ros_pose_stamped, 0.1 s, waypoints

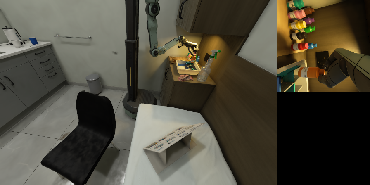R 641 89 987, 45 -56 -70, 86 47 18, 7, tips 19 38 149, 21 74 150, 8 54 76, -14 51 67. Base. Camera 164 -1278 1375, -11 78 -62, 99 17 3
pose: {position: {x: 0.6408, y: 0.0886, z: 0.9869}, orientation: {x: 0.499, y: 0.775, z: -0.121, w: 0.369}}
gripper: {position: 0.0072}
thumb: {thumb_x: 0.0193, thumb_y: 0.0377, thumb_z: 0.1485}
index: {index_x: 0.0210, index_y: 0.0738, index_z: 0.1497}
middle: {middle_x: 0.0081, middle_y: 0.0541, middle_z: 0.0759}
ring: {ring_x: -0.0136, ring_y: 0.0505, ring_z: 0.0675}
base: {forward: 0.0000, left: 0.0000, turn_left: 0.000}

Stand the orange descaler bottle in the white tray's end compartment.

pose: {position: {x: 0.6410, y: 0.0883, z: 0.9837}, orientation: {x: 0.499, y: 0.774, z: -0.122, w: 0.370}}
gripper: {position: 0.0000}
thumb: {thumb_x: 0.0204, thumb_y: 0.0527, thumb_z: 0.1443}
index: {index_x: 0.0236, index_y: 0.0602, index_z: 0.1454}
middle: {middle_x: 0.0081, middle_y: 0.0541, middle_z: 0.0758}
ring: {ring_x: -0.0136, ring_y: 0.0501, ring_z: 0.0683}
base: {forward: -0.0005, left: 0.0000, turn_left: 0.001}
